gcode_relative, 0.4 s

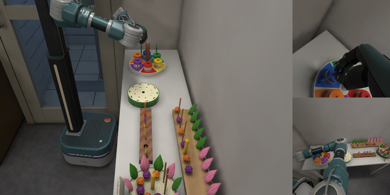R 394 169 136, 10 5 -99, 95 29 11, 0, tips 14 40 124, 23 54 125, 6 51 126, -10 43 56, -22 42 51. Base. Camera 560 -1229 841, -7 76 -64, 99 10 2

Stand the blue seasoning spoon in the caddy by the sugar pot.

G91 G1 X-0.1 Y-0.9 Z-3.8 A0.0 B0.0 C0.0 S0.4
